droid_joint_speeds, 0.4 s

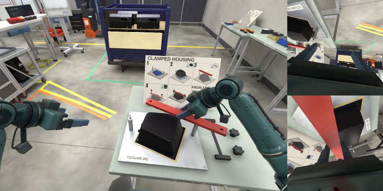R joints 21 39 -9 117 62 -93 -18, 457 -226 161, 34 42 -84, -77 64 1, 36. L joints 19 25 -3 128 46 -98 -5, 460 191 209, 55 -40 -74, 59 81 0, 110. Torso joints 476. Base. Head -9 40. Camera 114 -13 564, 76 -12 -64, -15 -99 0

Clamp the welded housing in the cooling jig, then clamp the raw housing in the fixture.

[0.45, -0.28, -0.45, -0.46, 0.24, -0.12, -0.74, 0.78, 0.00, 0.00, 0.00, 0.00, 0.00, 0.00, 0.00, 0.00, 0.001, 0.000, 0.000, 0.000, 0.00, 0.00]
